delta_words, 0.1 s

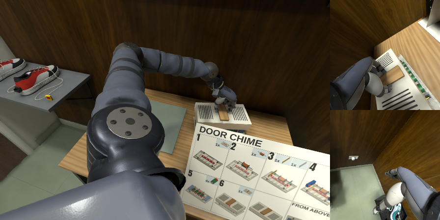R 623 209 -85, 0 100 0, 93 0 36, 96, tips 15 -12 123, 21 106 124, 4 106 125, -13 107 122, -28 104 102. L 273 528 524, 0 100 0, -100 0 5, 22, tips 15 -21 124, 15 -70 125, 6 -45 62, -10 -43 56, -22 -41 51. Head 69 45. Camera 1411, 0 71 71, 100 0 0

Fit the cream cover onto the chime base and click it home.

R away 1 L left 1 up 1 near 2 close 15t501479495i503519495m500500500r500500500l500500500 E500500
